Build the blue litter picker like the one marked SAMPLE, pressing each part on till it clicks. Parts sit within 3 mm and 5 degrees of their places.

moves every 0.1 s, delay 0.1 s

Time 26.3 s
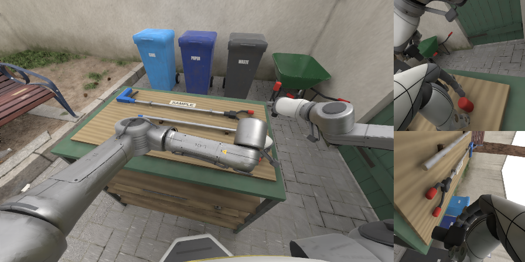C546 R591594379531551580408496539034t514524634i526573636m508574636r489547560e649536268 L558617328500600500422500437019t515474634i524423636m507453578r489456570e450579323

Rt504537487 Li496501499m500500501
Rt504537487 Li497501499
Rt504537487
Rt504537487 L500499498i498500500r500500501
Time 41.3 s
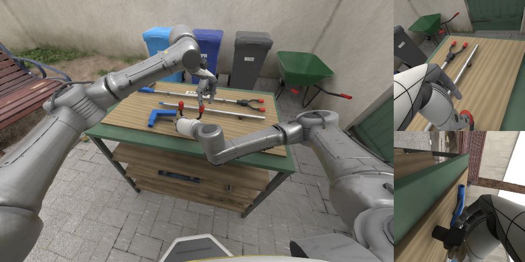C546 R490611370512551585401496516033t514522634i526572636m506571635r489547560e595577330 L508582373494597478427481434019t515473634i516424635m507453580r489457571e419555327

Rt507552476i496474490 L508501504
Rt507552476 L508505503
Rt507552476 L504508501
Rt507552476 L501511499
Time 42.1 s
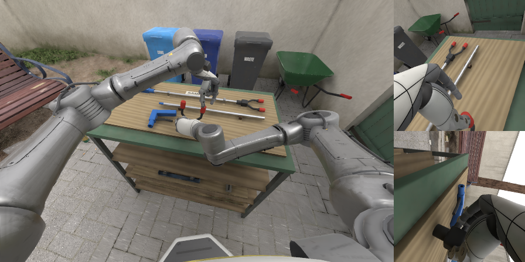C546 R490611371511551585401495516034t514522634i523572635m505570635r489547560e595577330 L511584375494597478427481434020t514475634i516424635m507453580r489457571e421556328

Rt507553476
Rt506553476m500481491
Rt506553476
Rt506553476 L498508499t501496500i500498500
Rt506553476 L498496499501501499500t500500501i500494500
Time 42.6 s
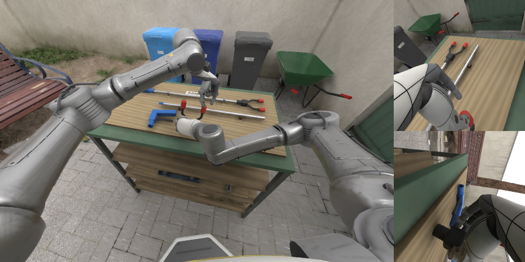C546 R490611371511551586401495516034t514521634i525572635m505570635r489547560e595578330 L511584375494597478427481434019t515474633i517424635m507453580r489457571e421556328

Rt506553476 L495480500501502499500t499505501i500491500
Rt506553476 L480475504502506499500t499508500i500490500
Rt506551477m500479491 L460477508504512498500t499508500e472490494
Rt504544483i496478492m500482493r500500499 L443488512505516498500t499507500e462497490
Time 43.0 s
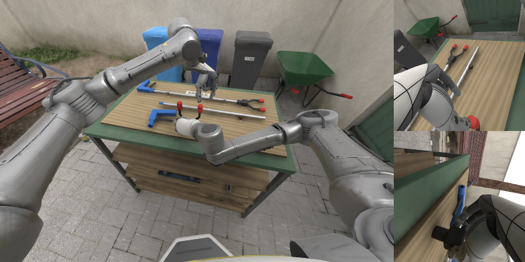C546 R490610370512551585401497516033t514523634i526572636m506572635r489547560e594577330 L506578376493598480423482438031t513481634i517414635m507453580r489457571e420552327

R499499499500500498500t503539486i496480493m500485494 L436494515505517497500e461500488
R499491499t503539486 L435498516504517497500e465504487
R500479499500501499500t503539486 L435499516504517497500
R508468501495506501500t503539486m499484494 L435499516504517497500
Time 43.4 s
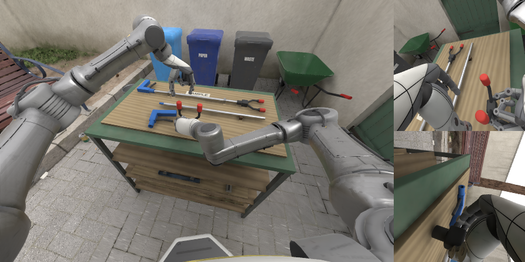C546 R490609370513550585401499516034t514523634i525573636m508573636r489547560e594575330 L481576383493599489410489458037t513486634i517412635m507453580r489457571e404553322

R521464503489512502500t503538486 L436500516504517498500
R536470506484517504500t504543483i498477492m499481492e517468500 L437506516504517497500
R548481508482521505500t505547480i497474491m499479491r500500501e529472493 L440514515504518497500
R555491510481522507500t506551477i497472490m498477490e533479486 L453529511503517497500
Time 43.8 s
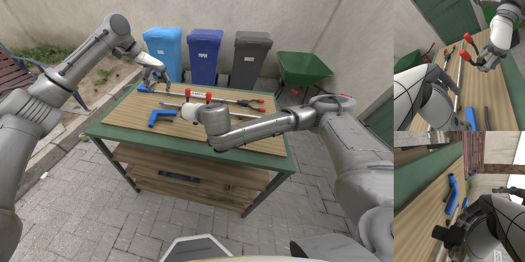C546 R501597371525564572406499533033t514524634i526573636m508573636r489547560e598564332 L454577390496600496402496480037t513486634i517412635m507453580r489457571e394554317

R558495511482522508500t506550477i496472489e539483480 L469542507503516497500
R559497510483522510500t506550477e538483477 L485547503502512498500
R560498510483522511500t506550477m499476489e540482473 L495543501502508499500
R559498510484522512500t506550477e539483470 L500533499501504500500
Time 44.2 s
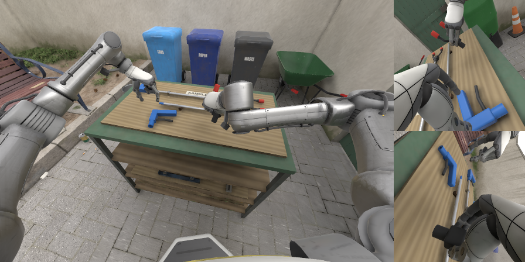C546 R525596374534583544420500561033t514524634i523574636m507573636r489547560e613556324 L443594393501600499400501500037t513486634i517412635m507453580r489457571e392560315

R559498510485522513500t505550477e536485468 L500524498
R559497510487522514500t505550477i499472490m497477490e534484466 L500513498
R560498510488521515500t505550477i499473490 L500505498
R561499509489521517500t505550477
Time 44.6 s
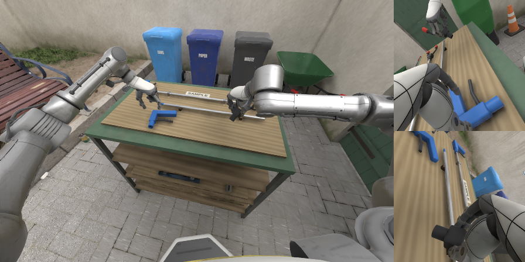C546 R548597378525596516442502582033t514524634i524573636m508573636r489547560e628549311 L443603393500600500400500502037t513486634i517412635m507453580r489457571e393566315

R561498509491521518500t505550477i498472490
R562499509492522518500t505550477m499476489 L500499499
R562499508493522519500t505550477
R561500507495521519500t505550477
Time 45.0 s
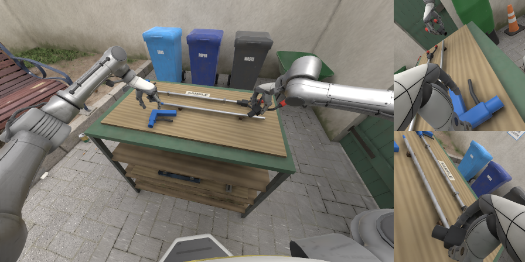C546 R573596381501600498469502595033t514524634i524573636m508573636r489547560e640543294 L443603393500600500400500502037t513486634i517412635m507453580r489457571e393566315

R561502507496521519500t505550477
R559507506498520519500t505550477e509488475
R554512505499519518500t505550477e507491479
R539521502500515514500t505550477
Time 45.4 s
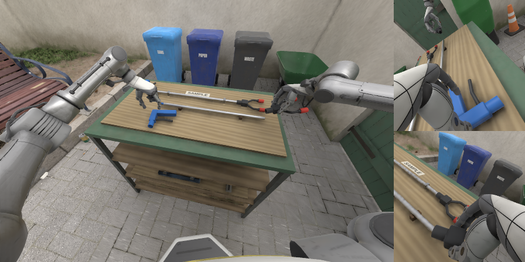C546 R596599384472596497497503600033t514524634i524573636m508573636r489547560e646536280 L443603393500600500400500502037t513486634i517412635m507453580r489457571e393566315

R522528500501511510500t505550477
R508528499501506505500t505550477
R502522499t505549478i498473490m498477490
R499512499t503542483i499477492m498481492r500500499
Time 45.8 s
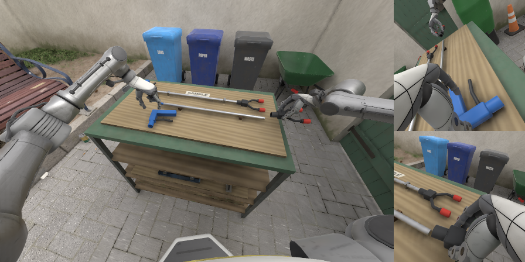C546 R604609385459591502510503599033t514524634i524573636m508573636r489547560e647537276 L442603393500600500400500502037t513486634i517412635m507453580r489457571e393566315

Rt502538487i498480494m498483494
Rt502538486m497483493
Rt502538487m498482493
Rt502538487
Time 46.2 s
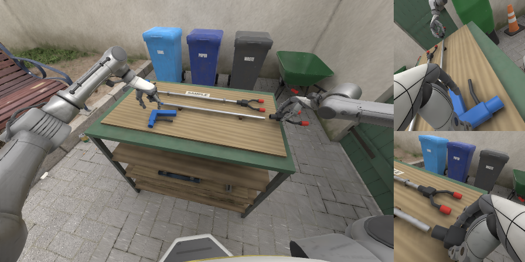C546 R604611385460591502510503599034t514524634i525574636m508574636r489547560e647539277 L442603393500600500400500502037t513486634i517412635m507453580r489457571e393566315

R499499499t502537487
Rt502538487 L500503498t501496500i500503500
Rt502538487 L499511498t501493500i500505500
Rt502538487 L499519498t501494500
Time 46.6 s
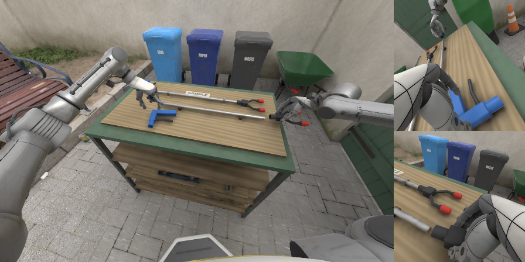C546 R604612385460591502510503599034t514524634i525573636m508574636r489547560e647539277 L443604393500600500400500502035t513484634i517414635m507453580r489457571e393566315

Rt502538487 L499523498i500505500
Rt502538487 L499523499t501498500i500505500
Rt502538487 L498521499t501497500i500505500
Rt502538487 L499517499t501496500i500505500
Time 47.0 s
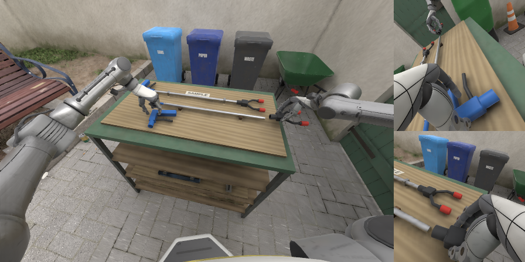C546 R604612385460592502510503599034t514523634i525573636m508573636r489547560e647539277 L442614393500600500400500502026t514479634i517420635m507453580r489457571e393571314

Rt502538487 L500511498t501495500i500505500
Rt502538487 L500507498t501495500i500505500
Rt502538487 Lt501495500i500505500
Rt502538487 Lt501495500i500505500
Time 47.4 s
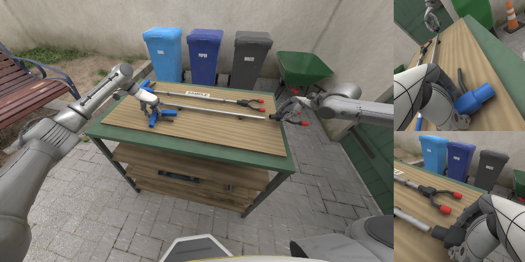C546 R604612385460592502510503599034t514523634i525573636m508573636r489547560e647539277 L443618393500600500400500502018t515474634i517426636m507453580r489457571e394574314

Rt502538487 Lt500499500i499501500
Rt502538487 Lt501487497i501512497m500500499r500500499
Rt502538487i499480494 Lt503472490i504527490m500500496r500500497
Rt502538487 Lt505460483i507539482
Rt502538487 Lt504461483i507538482m500500497r500500497
Rt502538487m498482492 Lt504461483i507539481m500500497r500500497
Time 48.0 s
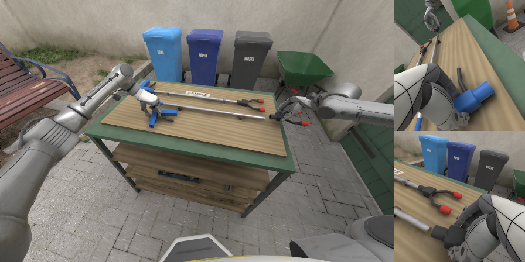C546 R604612385460592502510503599034t514523634i526573636m508574636r489547560e647539277 L443619393500600500400500502013t515470634i516428635m507453577r489457569e394574313

Rt502538487 Lt504461483m500500497r500500497
Rt502538487 Lt504462483m500500497r500499497
Rt503538487 L499495499t504462483m500500497r500499497
R500500498500501501500t503538487 L499485499t504462483m500500497r500499497
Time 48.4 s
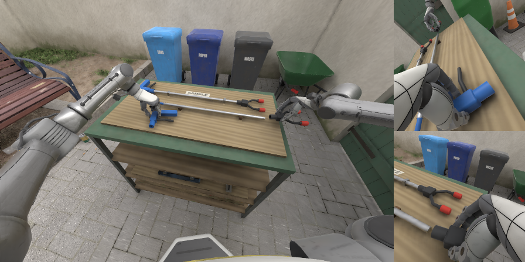C546 R604612385460592502510503599034t514523634i526573636m508573636r489547560e647539277 L443618393500600500400500502013t515469634i517428635m507453573r489456565e394574313

R500501498500502501500t503538487 L499474499500497500500t504462483m500500497r500499497
R501502498501503501500t503538487 L497467501500491498500t504462483m500500497
R500502498501504501500t503538487 L493467506501484497500t504462483m500499498r500499498e488488497
R500503497501505501500t503538487 L488474514501478495500t504462483m500499498r500498499e488491495
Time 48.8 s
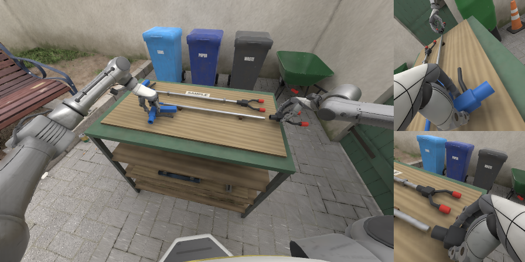C546 R605612385459591503513503599034t514523634i526573636m508573636r489547560e647540276 L442610394501600500400501497013t515469634i517428635m507453570r489455561e392571313

R500504497501505501500t503538487 L485482521502474494500t504462483
R500505498501505501500t503538487 L482489525502472494500t504462483
R500504498502504501500t503538487 L482493526503472495500t504462483
R500503498502504501500t503538487 L481496526503472495500t504462483
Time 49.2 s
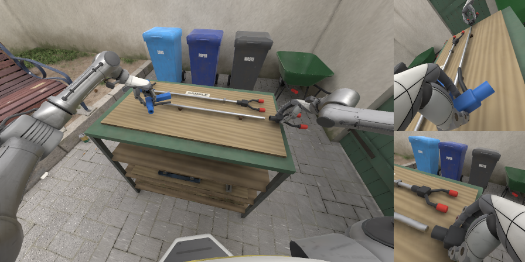C546 R605615385458590507520502598034t514523634i526573636m508573636r489547560e648541275 L437602402507600503407508463013t515469634i517428635m507452568r489453560e387569311

R500502497501503501500t504538487 L482499526504473495500t504462483
R499501498500502501500t504538487 L481501526505472495500t504462483
Rt504538487 L482502526506472496500t504462483
Rt504538486m498481492 L482505526506472497500t504462483
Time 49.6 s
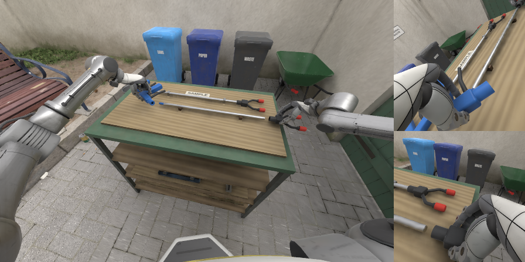C546 R605616385457590510524501597034t514523634i526573636m508573636r489547560e649543274 L430601414512599511429516431013t515469634i517428635m507452568r489453560e385571309

Rt504538487 L484508525506473498500t504462483
Rt504538487 L486513522506474498500t504462483
Rt504538487 L489518516505477498500t504462484
R499499498t504538487 L493524508504483499500t504462484
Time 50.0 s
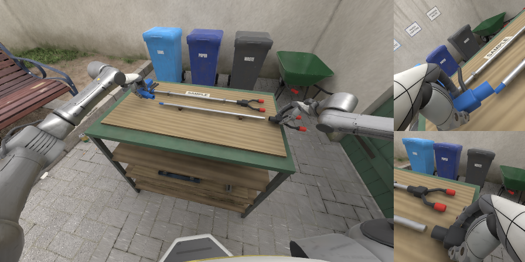C546 R605616385456589510524501597034t514523634i526573636m508573636r489547560e649543274 L424604425510597522460524411013t515469634i517428635m507452568r489453560e387577308

Rt504538487 L497526502503490500500t504462483
Rt504538487 L499524499502495501500t504462483
R499498499t504538487 L499517499t503462483
Rt505538487 L499508499t503462483
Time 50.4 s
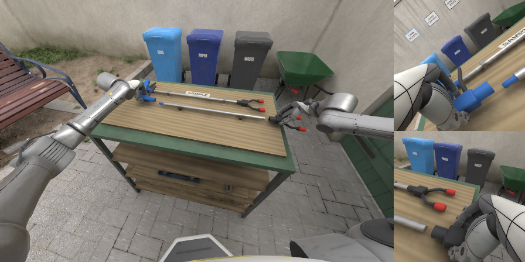C546 R605616384456589510524501597034t514523634i526573636m508573636r489547560e649543274 L422614427506596526476527407013t515469634i517428635m507452568r489453560e390585306

Rt505538487 Lt503462483
Rt505538487 Lt503462484
Rt505538487 Lt503462484
Rt505538487 Lt503462484
Rt505538487 Lt503462483
R498500499501501500500t505538487 L501501498t503462483i507540481
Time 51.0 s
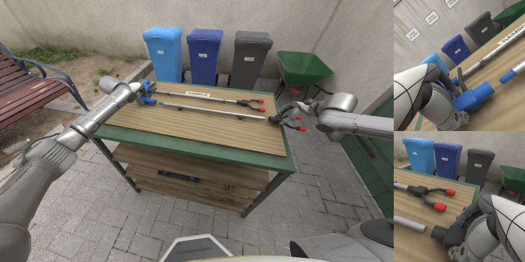C546 R605616385456589510524501597034t514523634i526573636m508573636r489547560e649543274 L422616427506596527476527407013t515469634i517428635m507452568r489453560e390586306

R496502500t505538487 L504502497501499500500t503462484
R493503500t505538487 L508502496t503462484
R491502501t505538487 L510501496t503462484
R489500501t505538487 L511500496t503462483
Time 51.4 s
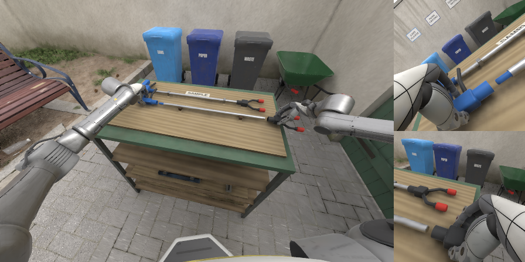C546 R603617385456589511525500597034t514523634i526573636m508573636r489547560e648545274 L424617427506596527477528407013t515469634i516428635m507452568r489453560e391588305

R488499501t506538487 L513500495t503462484
R489498501t506538487 L513499495t503462484
R490498501t506538487 L513499495t503462484e504501502
R490498501t506538487 L512498496t503462484
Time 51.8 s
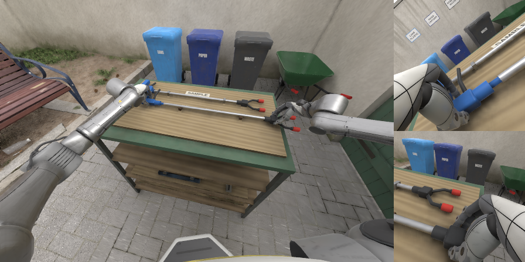C546 R599618386456589511525500597034t514523634i526573636m508573636r489547560e648548276 L429617425505596527477528407013t515469634i516428635m507452568r489453560e392590305

R491499501t506538487 L511498496t503462484
R493499500t506538487 L509499496t503462484
R494498500t506538487 L506500497t502462484
Rt507543483i496478492m498479490r500500501 L504499498t502462484
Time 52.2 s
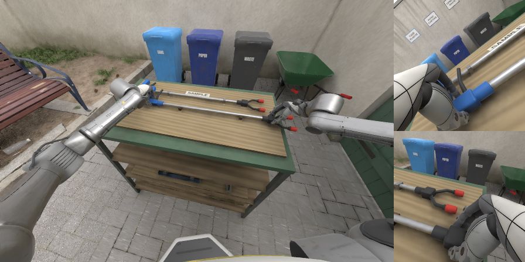C546 R597618387457589511525500597034t514523634i526573636m508573636r489547560e648549277 L433617424505596527477528407013t515469634i516428635m507452568r489453560e393590305

Rt508547480i496476491m498477489 Lt502462484
Rt508551477i496473490m498475488 Lt502462484
Rt508551477i497474490 Lt502462484
Rt508551477m497475488 Lt502462484
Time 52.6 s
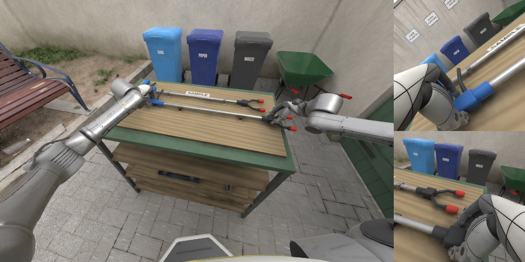C546 R596618387456589511525500597033t514523634i525573636m509573636r489547560e648550278 L434617424505596527477528407013t515469634i516428635m507452568r489453560e394591305

R498494499t509551477 L501493499t502462484
R498487499t509551477 L501487498t502462484
R496481497t509551476 L498480497499500500500t502462484
R491479494t509551476 L494479495497500501500t502462484
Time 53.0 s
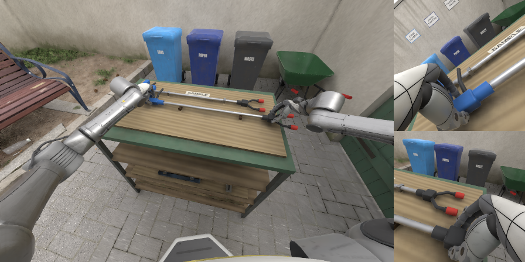C546 R596615387457589511525500597033t514523634i525573636m508573636r489547560e647548277 L434615424505596527477528407013t515469634i516428635m507452568r489453560e393590306

R480483488t509551477 L483482490493501502500t502462483
R468490482t509550477e500500501 L471489484488501502500t501462483e493487503
R463501479500499500500t509550477 L466500482484501503500t501462484e487477502
R467511481t509551477 L469511484483501503500t501462484e490476504
